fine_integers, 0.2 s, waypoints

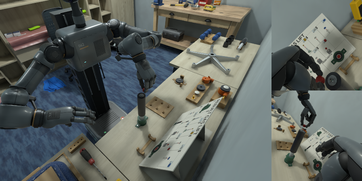R 507 -319 1041, 5 42 -91, 58 73 36, 96, tips 17 -13 122, 29 106 123, 6 107 125, -18 107 121. L 583 -4 1055, 2 0 -100, -99 17 -2, 4, tips 16 -31 124, 25 -59 125, 6 -44 67, -13 -41 60. Base. Camera 925 -381 1525, -53 49 -69, 70 71 -4
50690,-31874,104136,-9168,-28434,-6426,9600,1685,-1271,12193,2906,10597,12349,560,10701,12461,-1797,10681,12108,58290,-437,105543,-20139,23881,-253,429,1606,-3082,12362,2458,-5918,12511,560,-4404,6704,-1335,-4131,5974,0,0,0

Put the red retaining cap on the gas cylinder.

50689,-31851,104139,-9168,-28431,-6432,9600,1682,-1267,12194,2905,10594,12350,560,10698,12462,-1797,10676,12109,58204,-690,105403,-20203,23853,-211,0,1730,-3729,12175,2364,-5279,12313,560,-4405,6694,-1322,-4134,5965,1,1,1
